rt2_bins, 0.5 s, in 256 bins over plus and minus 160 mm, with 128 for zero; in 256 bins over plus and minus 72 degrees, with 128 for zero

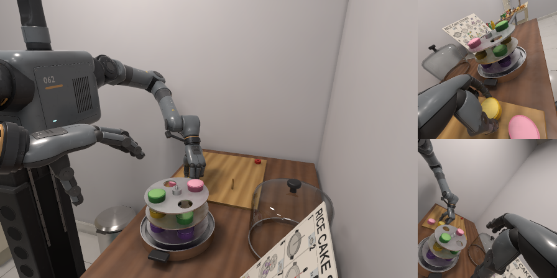R 436 -289 332, 25 44 -86, 44 75 50, 96, tips 17 -13 122, 29 106 123, 6 107 125, -18 107 121. L 444 168 59, -13 -9 -99, -64 76 1, 27, tips 16 -15 123, 26 -73 125, 6 -44 71, -13 -40 63. Base. Camera 705 -627 544, -22 91 -35, 97 24 1

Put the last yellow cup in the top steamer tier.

0 128 128 128 128 128 128 0 128 128 128 128 128 128 128 128 128 128 128 128 128 85 196 128 128 114 222 128 128 128 128 128 128 128 128 125 128 128 125 128 128 128
